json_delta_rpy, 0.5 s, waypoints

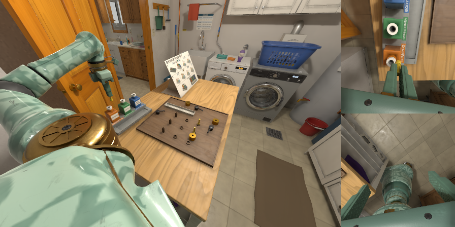R 432 -115 261, 0 0 -100, 0 -100 0, 110. L 167 661 206, 0 0 -100, 18 -98 0, 7. Base. Head 55 39. Camera 129 70 488, 45 63 -63, 82 -57 0

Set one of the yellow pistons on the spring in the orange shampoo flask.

{"right": {"position": {"x": 0.3, "y": 0.1, "z": -0.2}}, "left": {"position": {"x": -21.7, "y": 8.2, "z": -28.0}, "rotation": {"roll": 0.2, "pitch": 0.2, "yaw": 0.0}, "grip": 0.04}, "base": {"forward": 0.0, "left": 0.1, "turn_left": 0.0}}
